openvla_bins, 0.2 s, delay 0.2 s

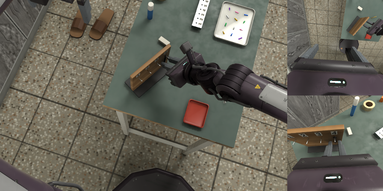R 79 -107 909, -48 -30 82, 74 -65 20, 19. L -174 -182 583, -2 27 96, 95 31 -7, 110. Camera 925, 2 -27 -96

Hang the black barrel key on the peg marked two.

128 128 128 128 128 128 28 128 128 128 128 128 128 255
